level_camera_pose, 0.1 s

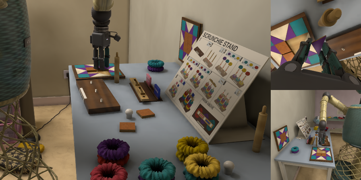R -142 396 1345, 0 100 -1, -36 -1 -93, 34. Base. Camera 474, 1 36 93, 100 -3 0
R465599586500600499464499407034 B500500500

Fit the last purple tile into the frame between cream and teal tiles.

R466602599500600500453500412030
